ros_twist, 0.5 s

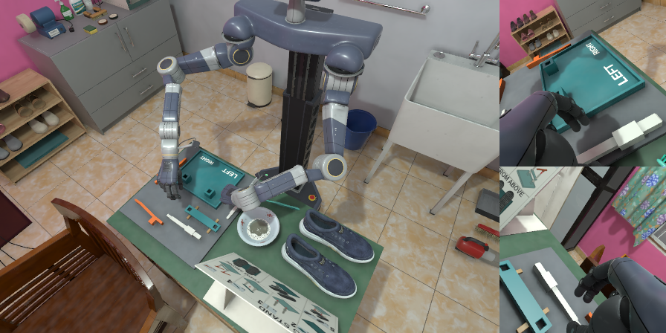R 615 -163 146, 13 16 -98, 89 41 18, 31, tips 15 24 124, 23 70 125, 6 70 125, -10 40 66, -21 39 60. L 489 21 73, -22 2 -97, 6 100 0, 48, tips 15 -16 124, 24 -78 125, 6 -78 125, -10 -40 66, -22 -39 60. Base. Camera 908 411 1039, -48 -36 -80, -55 84 -5

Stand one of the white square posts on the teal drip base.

right_twist: {linear: {x: 0.131, y: 0.059, z: -0.118}, angular: {x: 0.21, y: 0.16, z: -0.78}}
right_gripper: {position: 0.031}
right_thumb: {thumb_x: 0.000, thumb_y: 0.000, thumb_z: 0.000}
right_index: {index_x: 0.000, index_y: 0.000, index_z: 0.000}
right_middle: {middle_x: 0.000, middle_y: 0.000, middle_z: 0.000}
right_ring: {ring_x: 0.000, ring_y: 0.000, ring_z: 0.000}
right_little: {little_x: 0.000, little_y: 0.000, little_z: 0.000}
left_twist: {linear: {x: 0.001, y: 0.001, z: 0.000}, angular: {x: 0.00, y: 0.00, z: 0.00}}
left_gripper: {position: 0.047}
left_thumb: {thumb_x: 0.000, thumb_y: 0.000, thumb_z: 0.000}
left_index: {index_x: 0.000, index_y: 0.000, index_z: 0.000}
left_middle: {middle_x: 0.000, middle_y: 0.000, middle_z: 0.000}
left_ring: {ring_x: 0.000, ring_y: 0.000, ring_z: 0.000}
left_little: {little_x: 0.000, little_y: 0.000, little_z: 0.000}
cmd_vel: {linear: {x: 0.000, y: 0.000}, angular: {z: 0.000}}
